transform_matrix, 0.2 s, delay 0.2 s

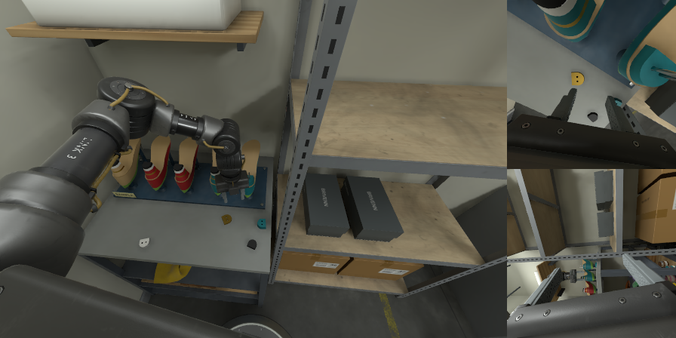R 75 -215 -26, 99 9 10, 11 -11 -99, 110. L 527 191 130, 0 0 -100, 45 -89 0, 53. Base. Camera 129 19 744, 67 16 -73, 23 -97 0
right matrix: 0.081 0.113 0.990 0.075 -0.989 -0.113 0.094 -0.215 0.123 -0.987 0.102 -0.026; gripper: 0.110
left matrix: 0.893 0.450 -0.004 0.527 0.450 -0.893 0.001 0.191 -0.003 -0.002 -1.000 0.130; gripper: 0.053
base: 0.000 0.000 0.000

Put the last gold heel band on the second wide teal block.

right matrix: 0.081 0.113 0.990 0.075 -0.989 -0.113 0.094 -0.215 0.123 -0.987 0.103 -0.026
left matrix: 0.783 0.622 -0.003 0.499 0.622 -0.783 0.001 0.222 -0.002 -0.003 -1.000 0.054
